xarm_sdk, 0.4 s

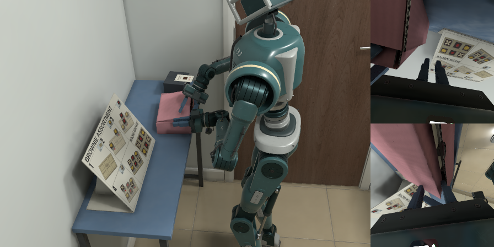R 391 -102 89, 38 54 -75, -84 -13 -52, 43. L 410 -11 99, 98 14 -13, -15 99 -3, 16. Base. Camera -104 1393 1273, 25 -74 -62, -96 -27 -6
right.set_servo_cartesian([391.0, -101.8, 88.8, -145.4, 23.9, -65.5])
right.set_gripper_position(330)
left.set_servo_cartesian([410.4, -10.9, 99.4, -167.7, 82.2, -159.4])
left.set_gripper_position(124)
base.move(0.0, 0.0, 0.0)

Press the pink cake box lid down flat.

right.set_servo_cartesian([378.2, -104.7, 97.3, -145.4, 23.8, -65.4])
right.set_gripper_position(278)
left.set_servo_cartesian([410.4, -10.9, 99.1, -167.7, 82.1, -159.4])
base.move(-0.1, 0.0, 0.0)
